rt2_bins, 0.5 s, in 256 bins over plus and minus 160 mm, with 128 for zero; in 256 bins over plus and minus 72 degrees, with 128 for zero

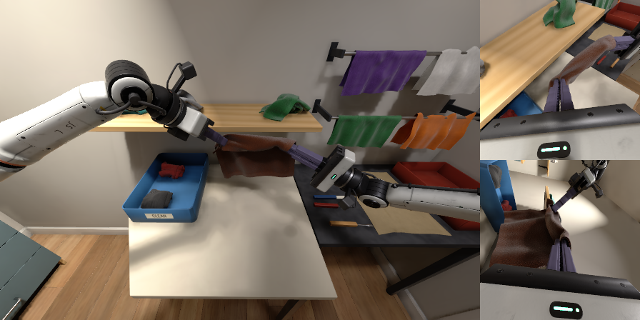R 560 -136 317, 50 83 24, -8 -24 97, 3. L 572 55 328, 52 -48 -71, -67 -74 0, 4. Base. Head 0 38. Camera 156 0 577, 79 0 -61, 0 -100 0

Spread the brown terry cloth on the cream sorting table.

0 124 130 128 152 149 132 253 128 128 128 128 128 128 250 128 128 128 128 128
